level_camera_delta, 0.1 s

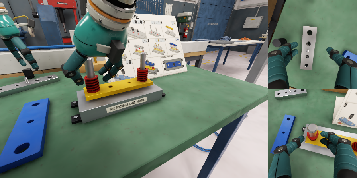R -98 99 253, -43 79 44, 72 1 69, 44, tips 0 -31 146, 12 30 147, -12 30 147. L -380 107 407, 12 98 15, 80 -1 -59, 79, tips 0 49 145, 12 -47 147, -12 -48 147. Base. Head 5 28. Camera 1048, 0 47 88, 100 0 0

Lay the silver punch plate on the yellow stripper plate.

R515478488500500500501t500500500i500501500m500500500 L482521487487507510501t500500500i500500500m500500500
